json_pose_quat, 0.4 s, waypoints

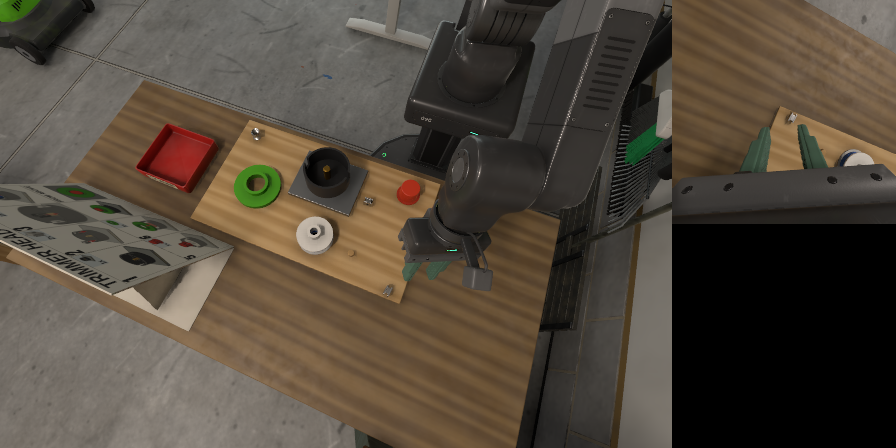R 591 7 150, 33 -4 -94, 44 -88 19, 32. Camera 736 -64 676, -31 -16 -94, -37 93 -3
{"arm": {"position": [0.591, 0.007, 0.150], "rotation": [0.061, 0.956, 0.240, 0.155], "gripper": 0.032}}

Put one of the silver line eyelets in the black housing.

{"arm": {"position": [0.610, -0.018, 0.106], "rotation": [0.025, 0.986, 0.018, 0.165]}}
